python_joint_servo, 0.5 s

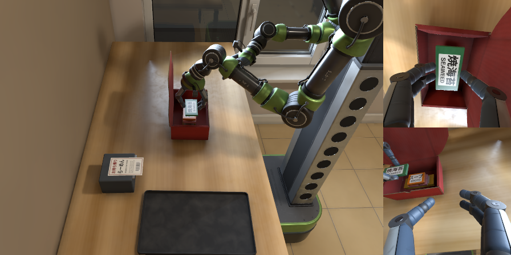R joints -4 -46 140 50 -53 66, 344 -139 148, 72 2 -70, -6 -99 -9, 47, tips 0 -33 145, 12 32 146, -12 32 147. L joints -28 4 112 -17 -79 -157, 495 38 120, 0 1 -100, 100 -4 0, 46, tips 0 34 145, 12 -29 146, -12 -29 146. Torso joints 659. Base. Camera 568 947 928, -6 -69 -72, -100 5 3
right.servo_j([-0.069, -0.806, 2.441, 0.870, -0.930, 1.148])
right.gripper.move(0.047)
right.move_thumb(0.000, -0.033, 0.145)
right.move_index(0.012, 0.032, 0.146)
right.move_middle(-0.012, 0.032, 0.147)
left.servo_j([-0.488, 0.071, 1.946, -0.294, -1.380, -2.740])
left.gripper.move(0.046)
left.move_thumb(0.000, 0.034, 0.145)
left.move_index(0.012, -0.029, 0.146)
left.move_middle(-0.012, -0.029, 0.146)
torso.move(0.659)
base.move(0.000, 0.000, 0.000)

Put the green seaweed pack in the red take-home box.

right.servo_j([-0.067, -0.806, 2.441, 0.872, -0.932, 1.145])
right.gripper.move(0.048)
left.servo_j([-0.569, 0.115, 1.891, -0.331, -1.391, -2.667])
left.gripper.move(0.031)
left.move_thumb(0.000, 0.030, 0.144)
left.move_index(0.012, -0.026, 0.146)
left.move_middle(-0.012, -0.026, 0.146)
